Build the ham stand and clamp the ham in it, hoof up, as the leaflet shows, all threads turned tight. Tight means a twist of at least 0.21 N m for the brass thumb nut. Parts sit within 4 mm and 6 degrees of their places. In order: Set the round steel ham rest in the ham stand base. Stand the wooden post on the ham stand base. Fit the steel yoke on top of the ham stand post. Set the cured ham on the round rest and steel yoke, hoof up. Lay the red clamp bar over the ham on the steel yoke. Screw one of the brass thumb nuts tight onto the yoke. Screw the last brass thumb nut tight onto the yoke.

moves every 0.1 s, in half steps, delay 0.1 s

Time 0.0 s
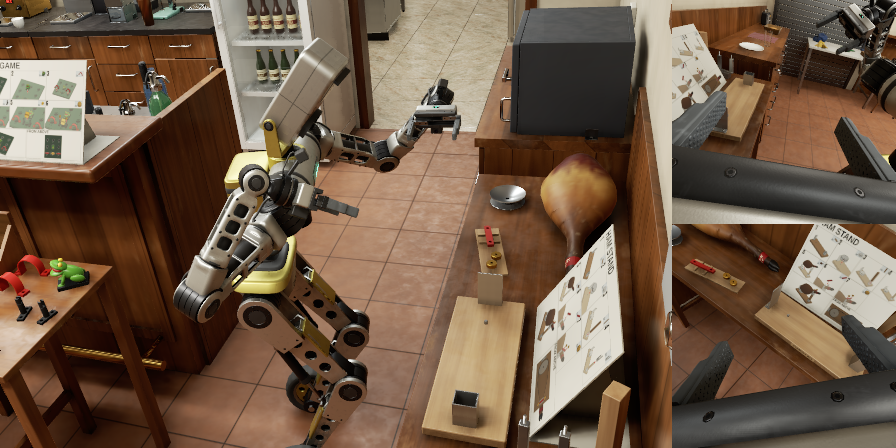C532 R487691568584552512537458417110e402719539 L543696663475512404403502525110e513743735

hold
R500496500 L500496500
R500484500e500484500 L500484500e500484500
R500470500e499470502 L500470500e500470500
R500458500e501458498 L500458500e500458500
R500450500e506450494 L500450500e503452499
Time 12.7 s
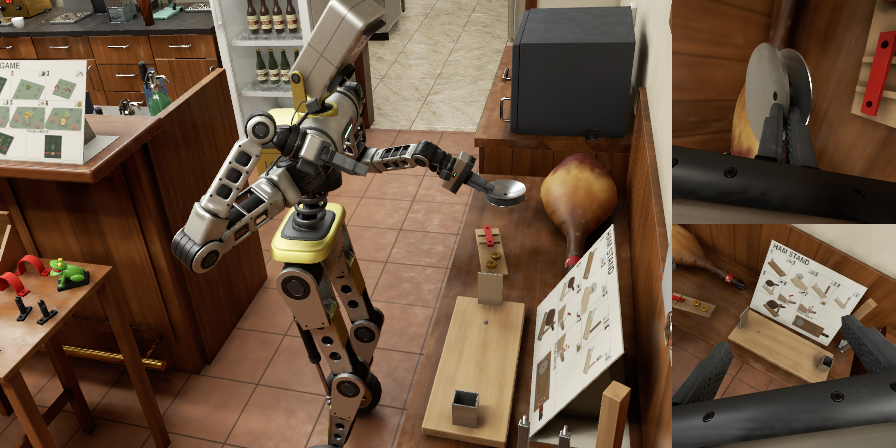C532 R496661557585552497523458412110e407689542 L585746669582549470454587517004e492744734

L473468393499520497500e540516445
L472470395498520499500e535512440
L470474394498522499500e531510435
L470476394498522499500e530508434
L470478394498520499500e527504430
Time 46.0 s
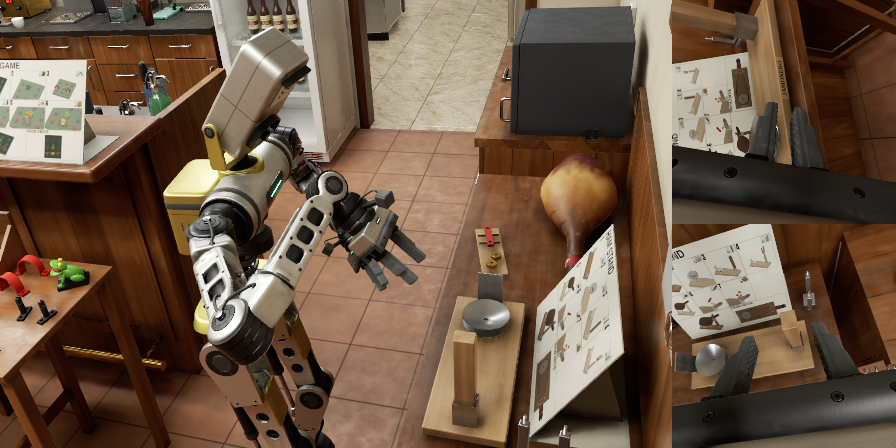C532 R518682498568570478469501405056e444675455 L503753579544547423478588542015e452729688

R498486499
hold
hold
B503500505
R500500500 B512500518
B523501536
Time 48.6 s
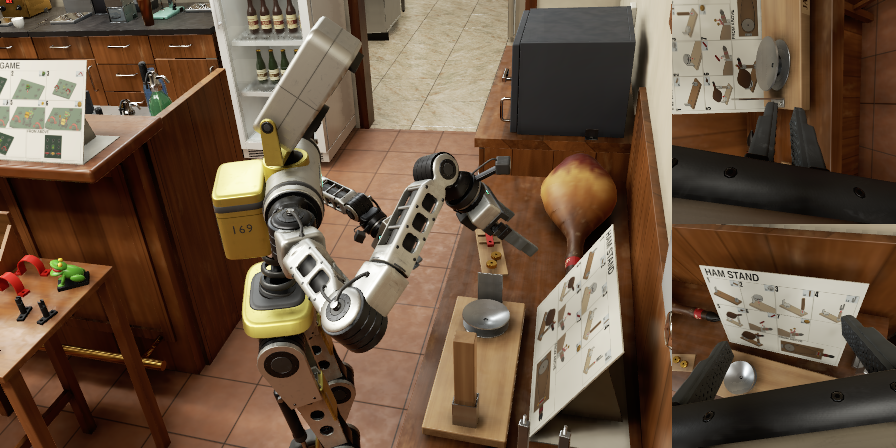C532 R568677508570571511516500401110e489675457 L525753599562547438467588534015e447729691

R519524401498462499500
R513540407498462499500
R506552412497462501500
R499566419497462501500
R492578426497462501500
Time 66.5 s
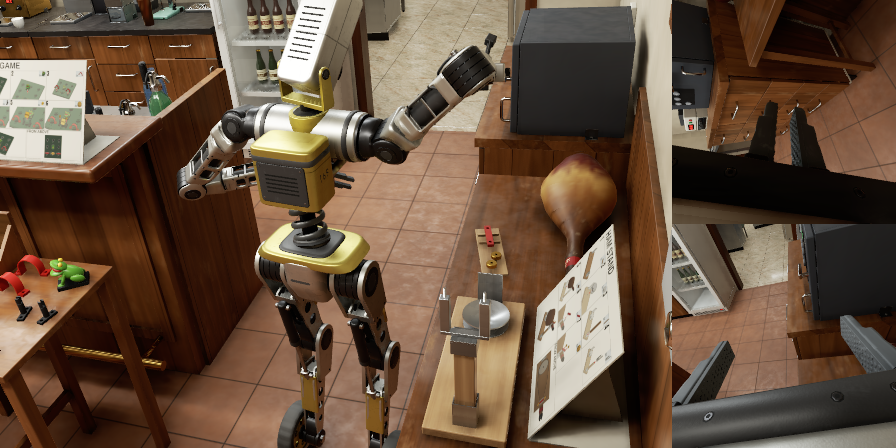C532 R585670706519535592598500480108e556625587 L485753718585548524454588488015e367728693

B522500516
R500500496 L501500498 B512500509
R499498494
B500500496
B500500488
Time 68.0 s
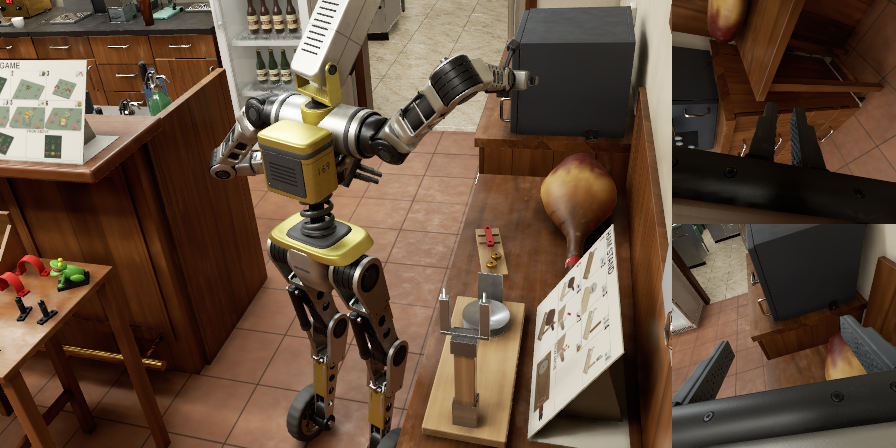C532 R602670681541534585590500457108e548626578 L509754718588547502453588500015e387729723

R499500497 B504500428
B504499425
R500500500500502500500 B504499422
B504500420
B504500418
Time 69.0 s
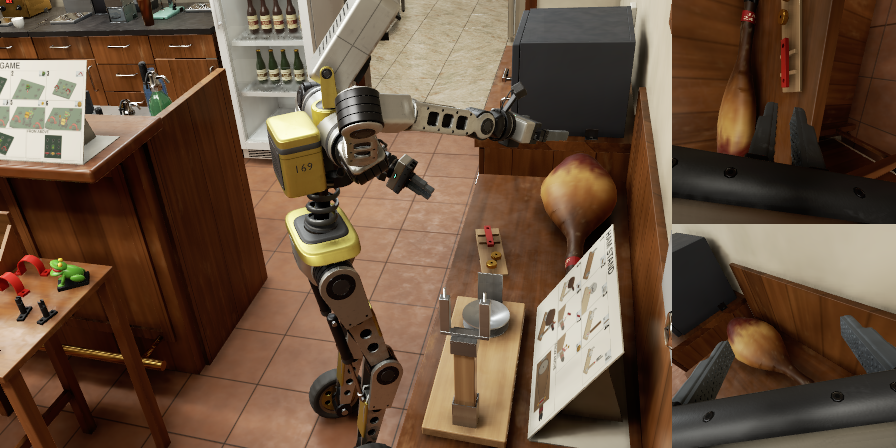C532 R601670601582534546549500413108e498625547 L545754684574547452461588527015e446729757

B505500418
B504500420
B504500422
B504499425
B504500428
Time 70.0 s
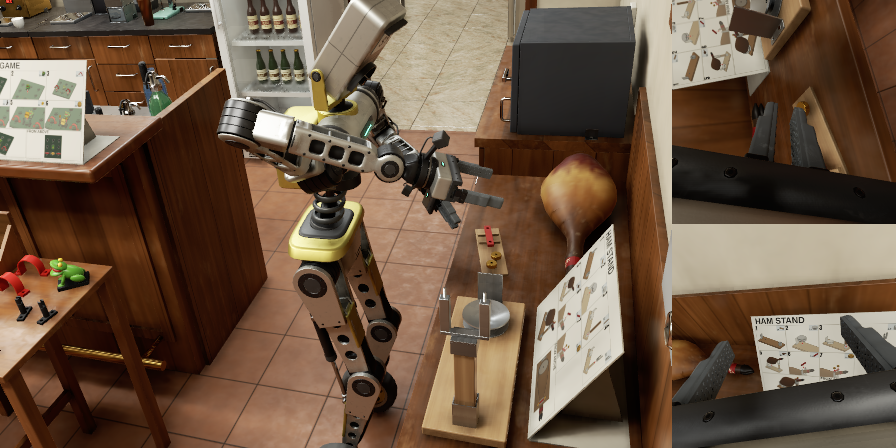C532 R560670539594534496496500400108e443625548 L556753639537548420481588543015e511729753

B502500457
R502500501 B502500463
B502500469
B501500475
R502500501500498500500 L502500501 B501500482
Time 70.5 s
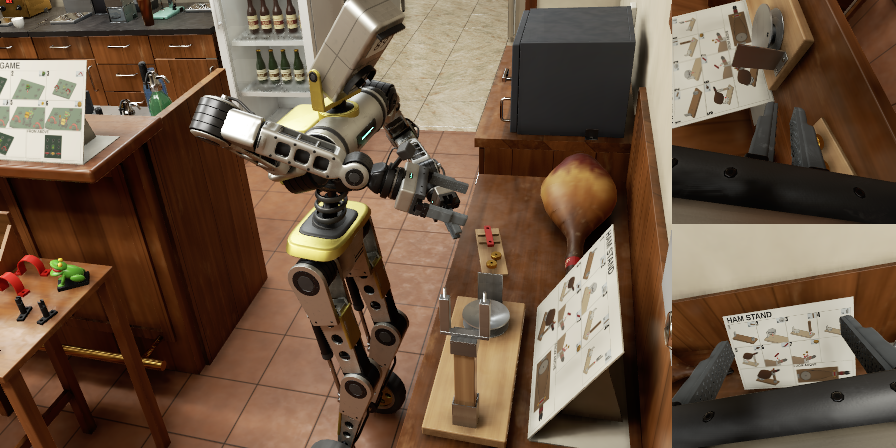C532 R544669528592534483482500402108e429625554 L555753627526547416487588546015e528729745

R502500501 L501500503 B501500489
B500500495
hold
hold
hold
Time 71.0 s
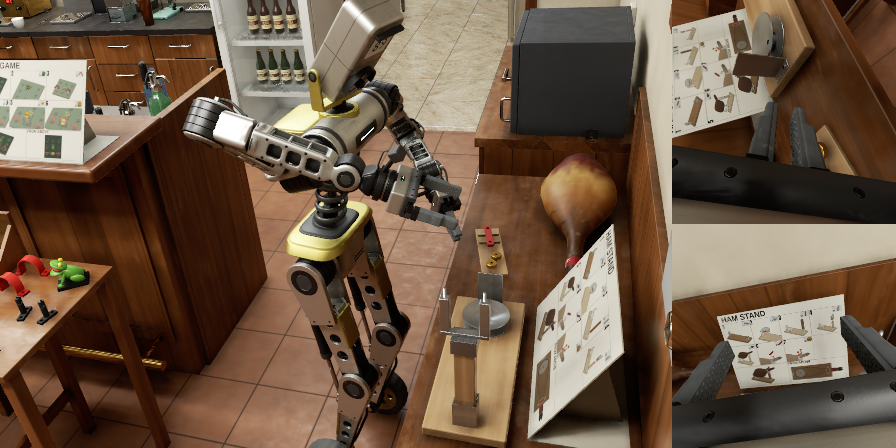C532 R541669526592534481480500402108e425626554 L554753626523547415489588546015e532729744

hold
R498500496502502497464 L510502499501498503540
R493500493506504494500 L523504498503494507540
R485500486512506489500 L541506495509490513534
R479500477518508483500 L558510494512486519500
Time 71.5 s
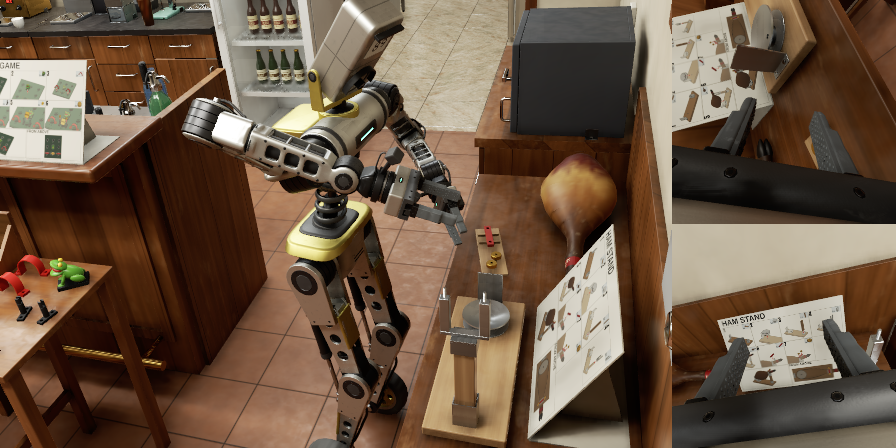C532 R540669525593532480478504403072e425626555 L557754625524550417484587547059e533729743

R475500472521510478500 L573514494514484523500
R472500469524512477500 L582514493515482526500
R471502468525512475500 L585514492515480526500
R471502468526512474500 L585514492515480526500
R473504471525512475500 L584514491516480527500e552498450
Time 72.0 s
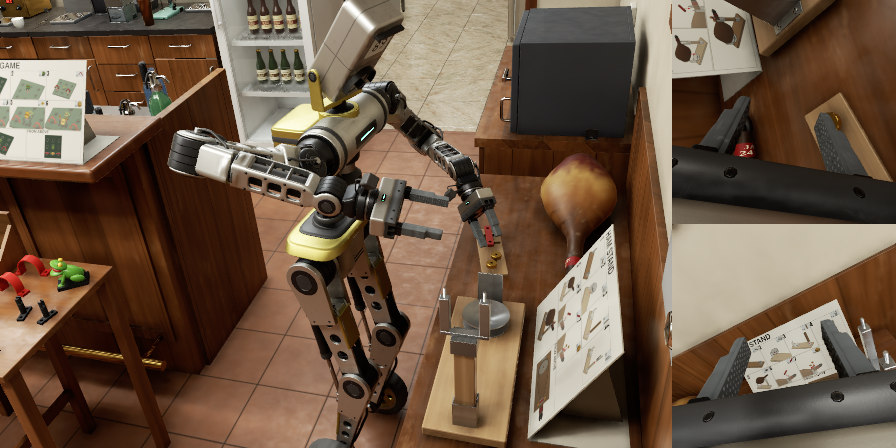C532 R534670518595519476472527408072e415639550 L576757624524564427460575552066e545730734

R477510473527512477500 L584514494516480527500
R484522480527512477500 L583512495516480527500
R491532487528510478500 L581508499516480527500
R500544496529510480500 L579502502517480525500
R507552504531510481500 L578496507517478525500
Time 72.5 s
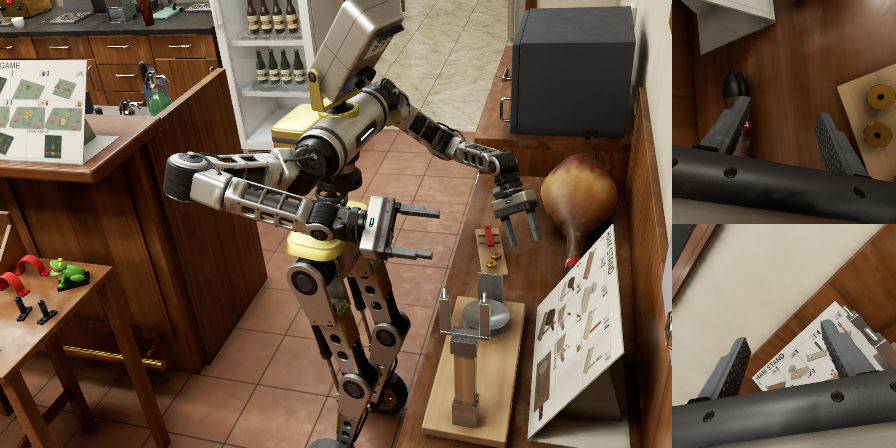C532 R528675511595503469473558423072e410651548 L601761623517580443431551551066e558729719

R515564514531510481500 L575490512516478524500
R526572523531508481500 L574484518515480526500
R536578537530504486500 L571476523516480527500
R544576546526502488500 L570474525517480525500
R549570557522500490500 L568484524517480525500
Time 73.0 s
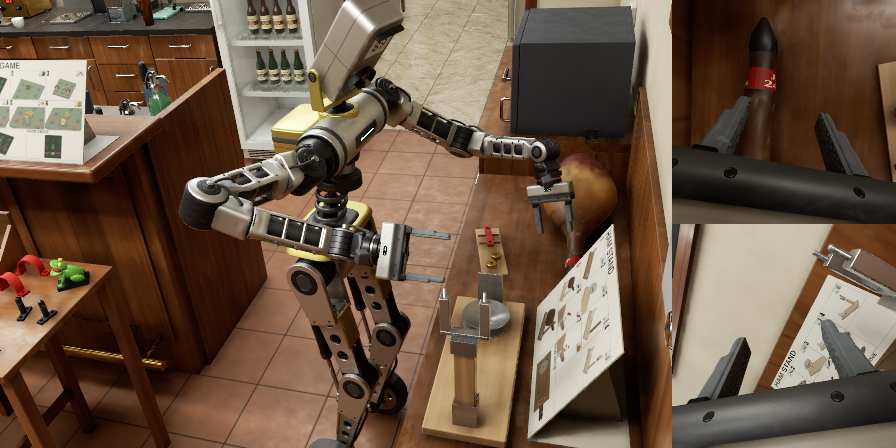C532 R535694518593499462479581445072e418660536 L621756627505590458412524542066e570722705

R552564563519498493500 L564502521516482524500
R555560567516498493500 L546536510513486517500
R556556568514496497500 L527562495508490510500
R555552570511494497500 L511560490504496505500
R555550574509494496500 L504538493
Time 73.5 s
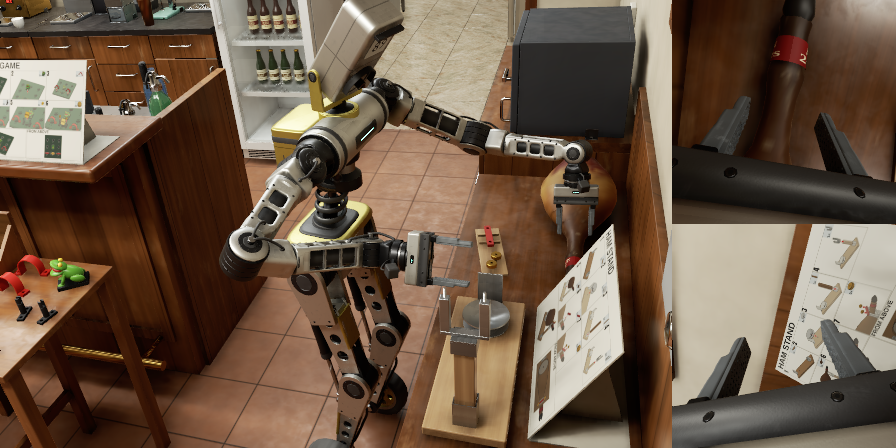C532 R549710536593500464485590459072e435685525 L633763630494594467405505532066e577713690

R555548577508492495500 L499518497
R554544579508492495500
R555540582505490496500
R554536583502490497500e570572527
R553534585500490496500e570564532
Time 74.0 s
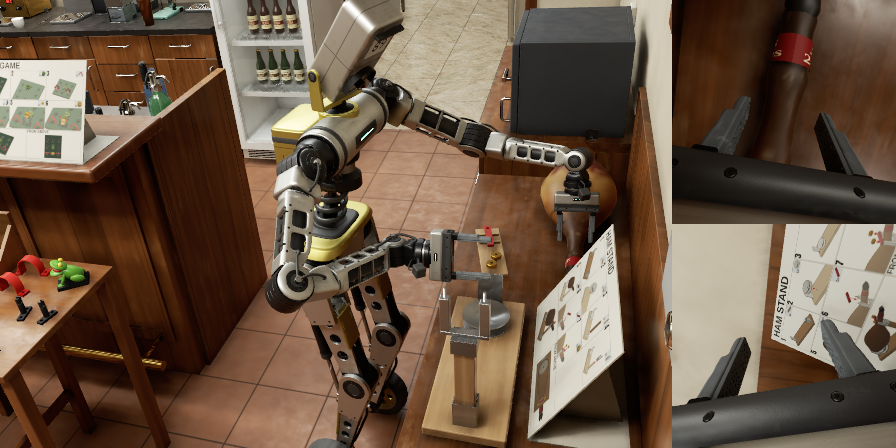C532 R564723557596498471491593464072e454710528 L633767629494594468405505532066e577713687

R554530588500488496500
R551528588499486494500
R551526588497486493500
R549526592495486492500
R546522592492484490500e558534546
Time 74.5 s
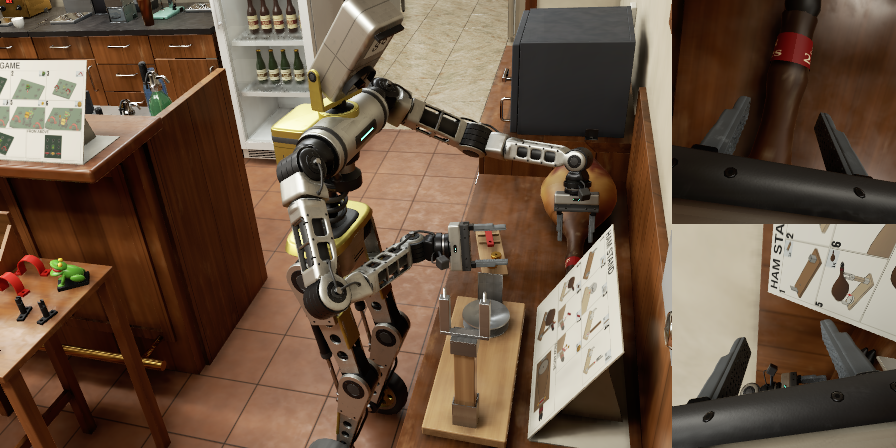C532 R578730582598492482501592462072e471726539 L633767629494594468405505532066e577713687

R545520594490482489500e558526546
R544516596491482487500e556524549
R540516598490482486500e554520553
R538514597488482485500e554514553
R535512588488482485500
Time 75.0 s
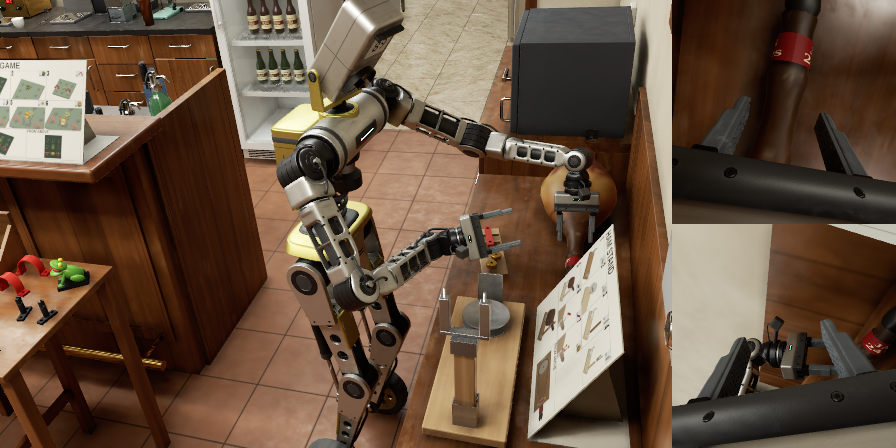C532 R589736608598479499518587455072e487734554 L633767629494594468405505532066e577713687

R529510577489484488500
R520506555491488492500
R512504534494494494500
R505502515
R501500506500498500500
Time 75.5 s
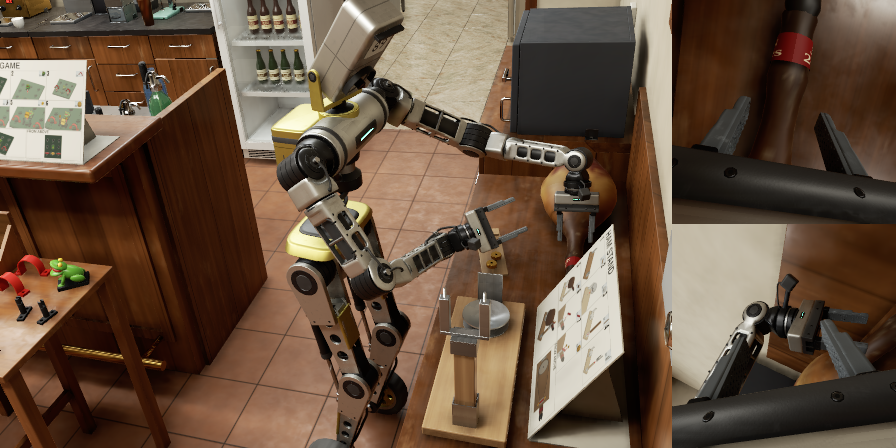C532 R595737624595470511531581451072e497735564 L633767629494594468405505532066e577713687

hold
hold
hold
L501510498
L500520496
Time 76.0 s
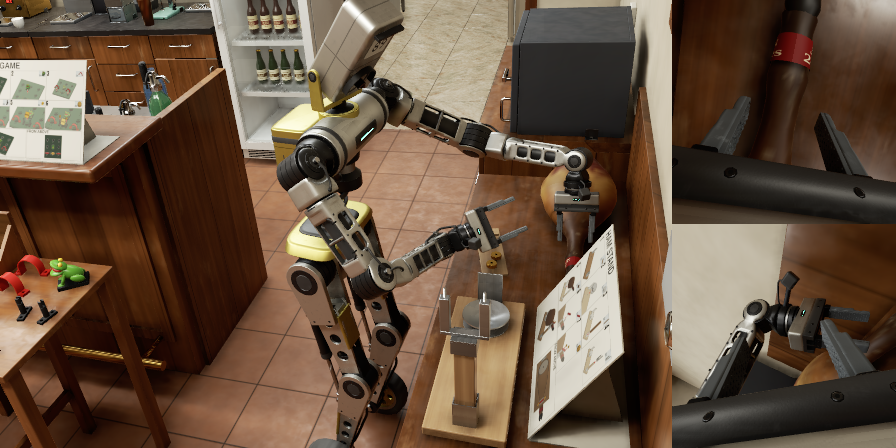C532 R595737624595471512531582451072e497735565 L633767629494594468405505532066e577713687

L499532490
L499542487500498500500
L498548485
L498546485
L497536486
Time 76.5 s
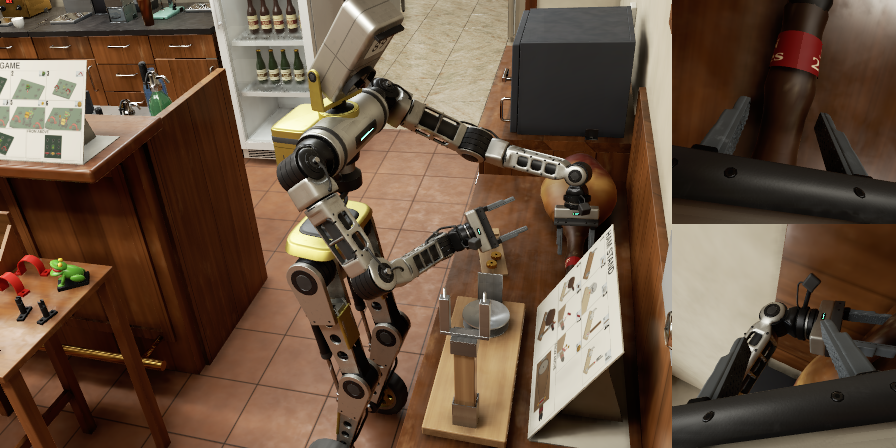C532 R595737624595471512531582451072e497735565 L633778626494594467405504531066e576714682

L498524492
hold
L501502498
hold
L500500500500500500460
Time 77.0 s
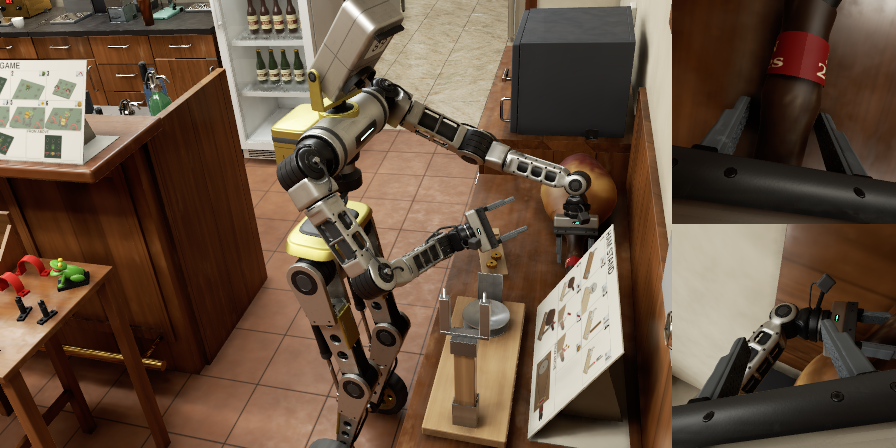C532 R595737624595471512531582451072e497735565 L633782625494594467405505531066e575713677

L500500500500500500460
L500500500500500500460
L500500500500500500490
L500500500500500500490
L500500500500500500490
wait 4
L500492500499500502500
L499484502496502502500
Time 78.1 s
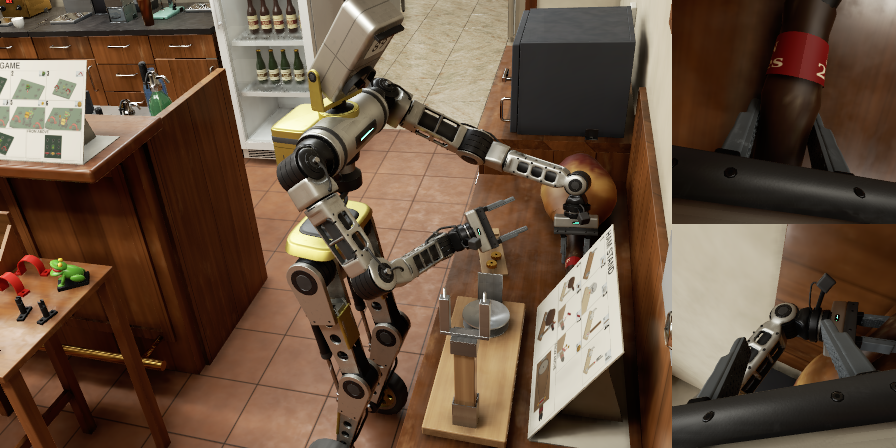C532 R595737624595471512531582451072e497735565 L633782625494594467405505531044e575713677

L495470504490502505500
L487456509484506507500
L476440516481510507500e500516564
L472422522480512509500e500510571
L468414529478512510500
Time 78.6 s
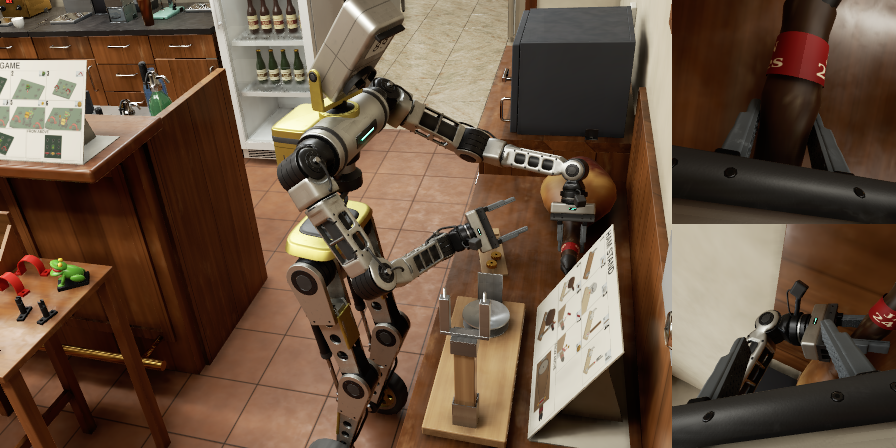C532 R595737624595471512531582451072e497735565 L629771627488589456406505535044e575717687

L470410533476514511500
L475406536478512512500
R500498500 L479408537479512511500
R509496501 L489418533482508510500
R522494502 L497430527485506509500
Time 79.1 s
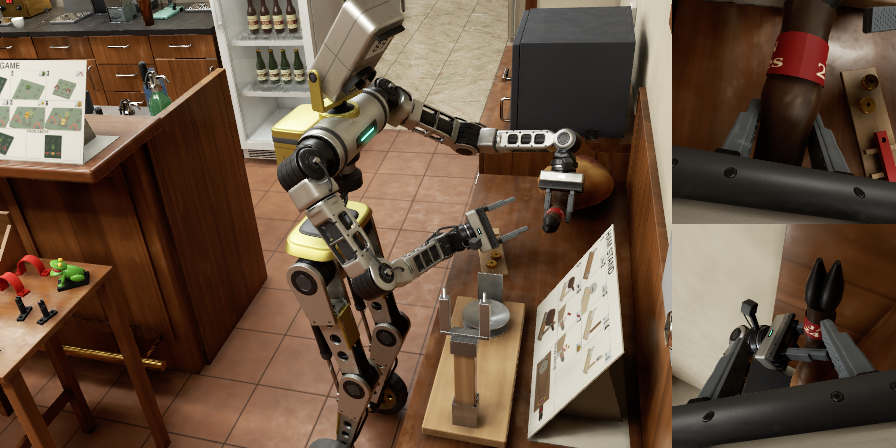C532 R595737624595471512531582451072e497735565 L621752635475578443410504544044e573719703

R540488504 L504444519489504507500
R555482506 L506458513492502505500
R564480507 L505472508
R566480508 L505482503497502501500
R564478507
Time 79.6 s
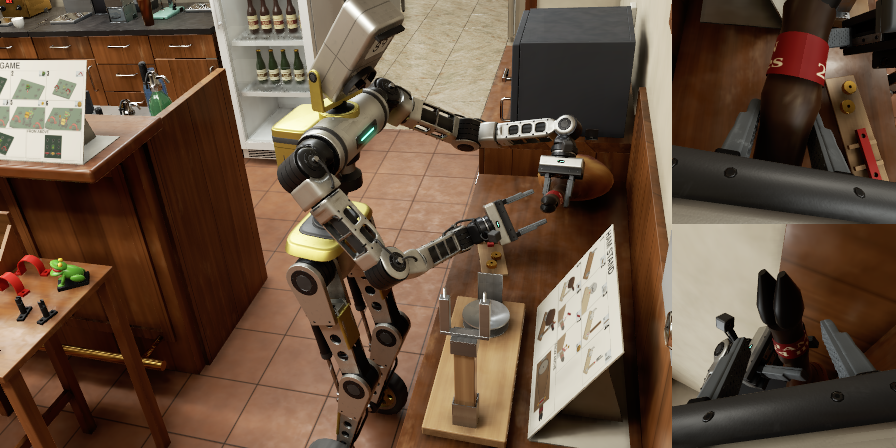C532 R609733626595471512531582451072e505733570 L621744638472573438411504545044e574717706

R560480507
R543486506 L503484502
R528490504
R513494501
hold
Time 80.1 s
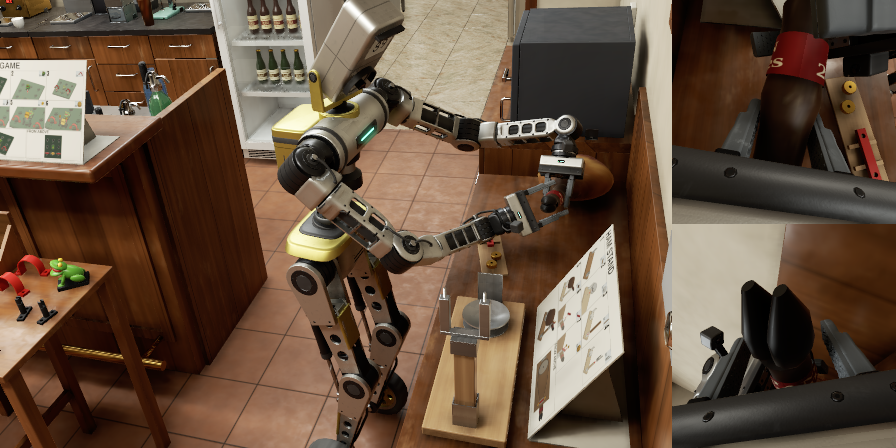C532 R621729627595471512531582451072e514727577 L621744638472573438411504545044e574717706

hold
R497500501500502500460
R497500501500502500460
R497500501500500500460
R498496503500498500490
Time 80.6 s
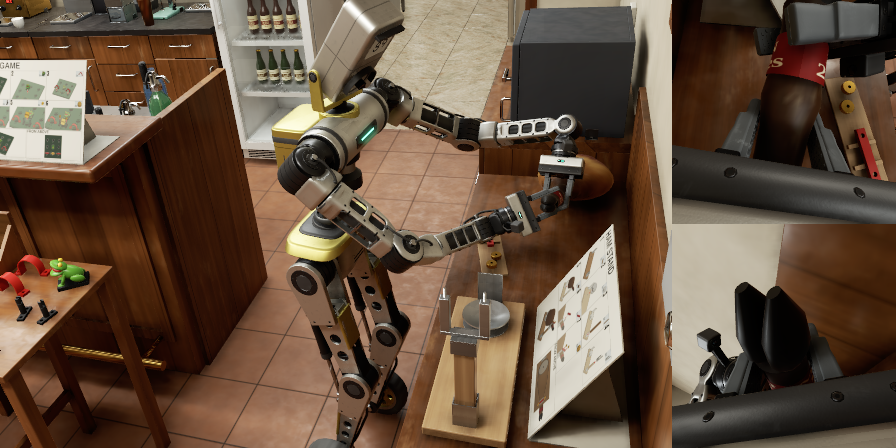C532 R622730627595471511530582451040e514727578 L621743638472573438411504545044e574717706

R499496502500500500490
R496496502501500498490
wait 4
R498480503497500501500e503490488 L503474499493502503500
R498464503493498503500e503488480 L503458499491500504500
R497454501491498504500e500490477 L500450496490500505500
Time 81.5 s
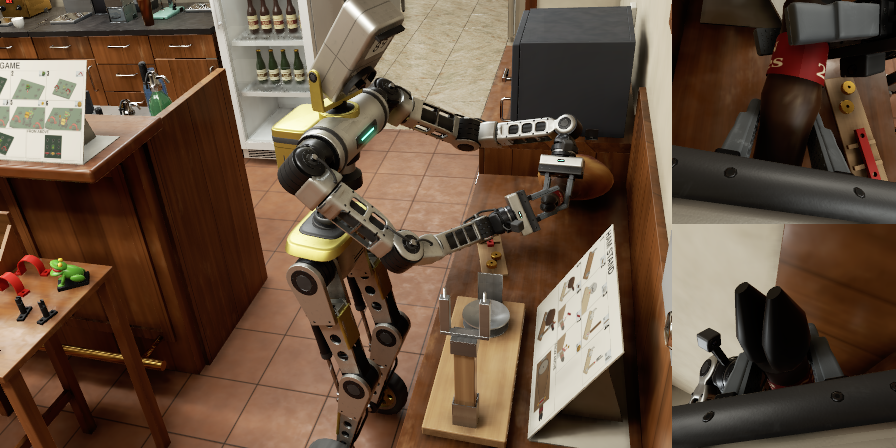C532 R622729627595472511530582451040e515727577 L621743639471572437411504545044e574717706

R496448495491500504500 L499446490489500507500
R494432491486500503500 L495432485485500509500
R493418493482500505500 L495420485482500510500
R494406494480500506500e518452457 L493410484478502512500
R492400490477500507500e526432450 L491406480475500513500
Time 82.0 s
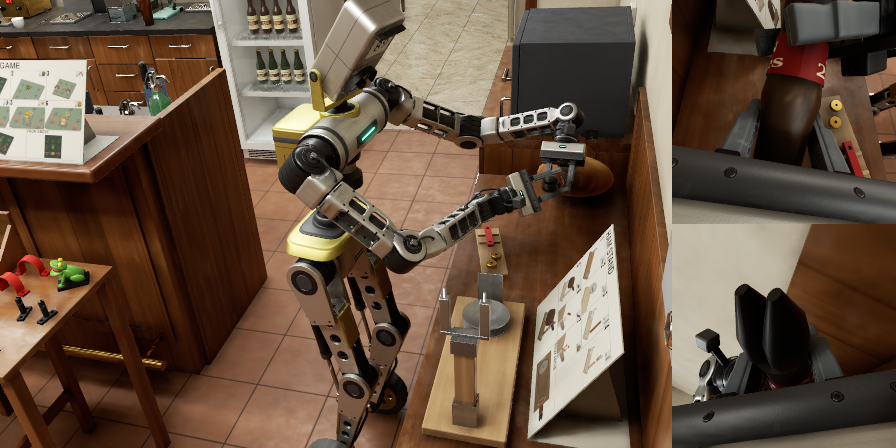C532 R622716628597481515524578442040e516723571 L621730638467563429411504545044e575715706

R489400488474500507500 L489406476475500513500
R490400486475498506500 L489406476475500513500
R489402488474498507500 L487408475477502514500
R487402487472498506500 L485408474477502514500
R485402486471498508500 L483406471475502513500
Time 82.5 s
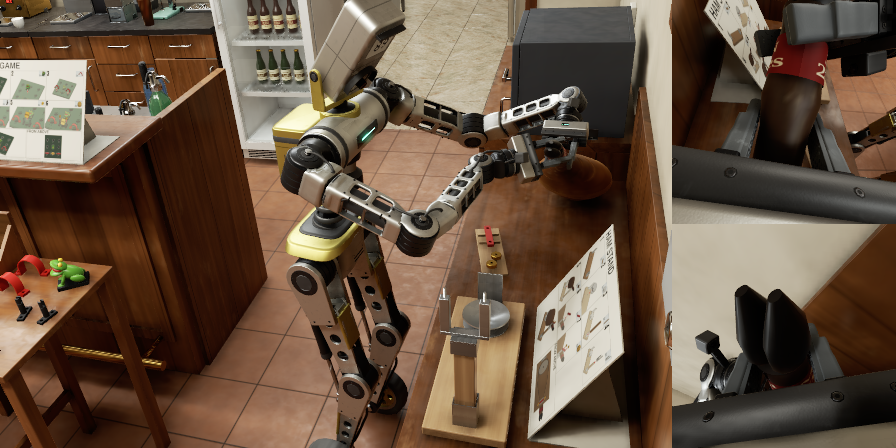C532 R622694627598495517516568428040e523703561 L619710634461543418410503544044e577712703

R485402486471498508500 L483406471474500515500
R482404484470496510500 L481408467472500515500
R481408481470496510500 L479412466472502515500
R481414481470498510500 L477416465473502516500
R481418481470498510500 L477420465473502516500
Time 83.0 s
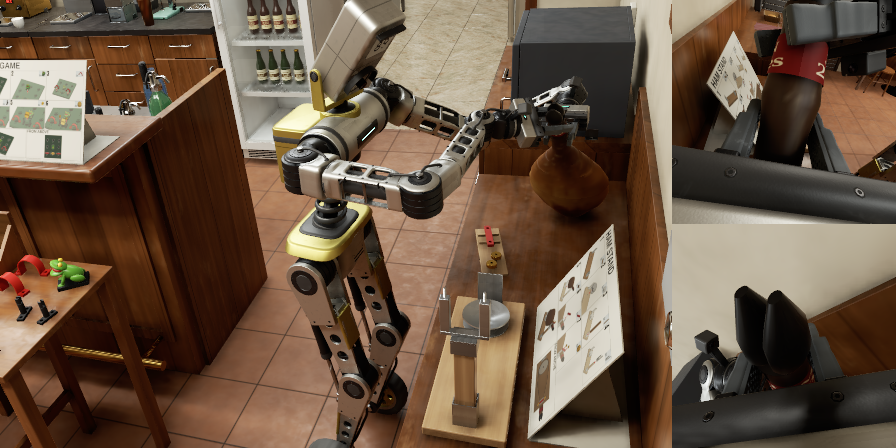C532 R621673624598512517509550414040e525675556 L616690627458518411410503543044e577712697

R481424481470496510500 L477426465473502516500
R480430483470496510500 L477430465472502515500
R478436482470496510500 L475436465472502515500
R478442482470496510500 L475440465472502515500
R479448484470496510500 L475446465472502518500
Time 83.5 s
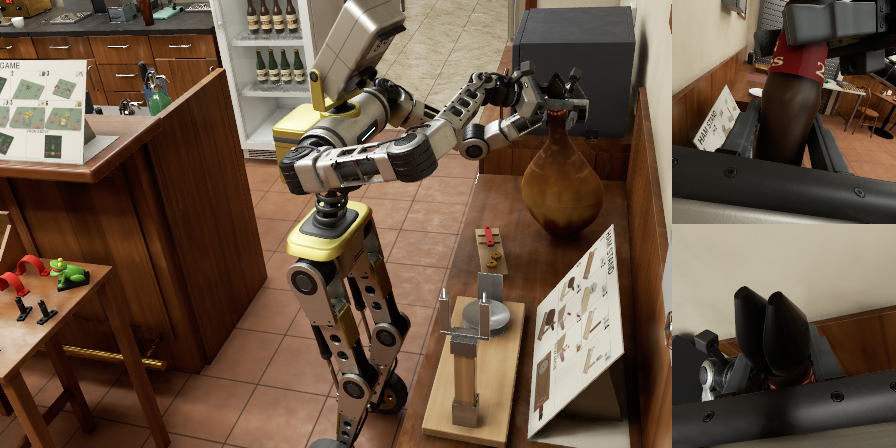C532 R619659619595527513504529404040e521654556 L612675619458490410409502542044e575716689

R479452484470498510500 L475444465472502518500
R477446483469498511500 L472438466473502516500
R471428482472498511500e478446517 L470426465473502516500
R464410478480498506500e473448509 L466410464478504512500
R458398476491498499500e469458500 L464398470486504508500e506476471
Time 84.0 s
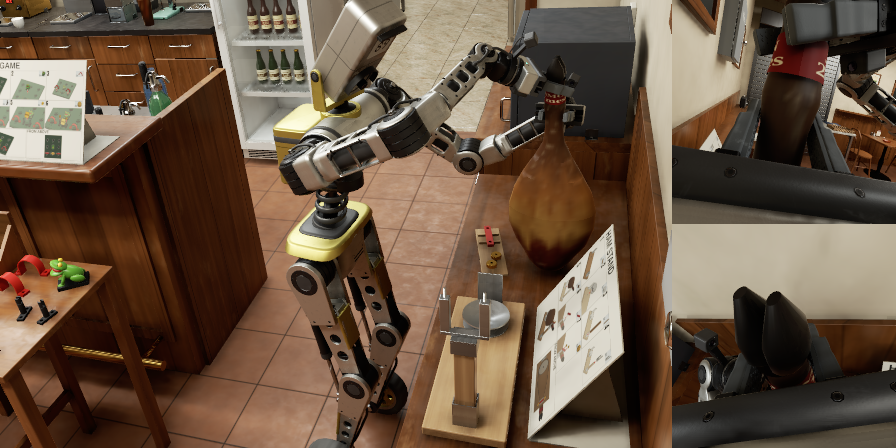C532 R616650614590542504503503400040e518642560 L607665610461464415409500542044e570721679

R454396476502498497500e465466488 L464400478e517468477
R451402472508500495500e463474479 L466406479494506501500
R448408463509504494500e459476475 L460414470496510500500
R440414456505506496500e457474475 L452420460496512500500
R438420452500508496500e457476475 L444424453497512501500
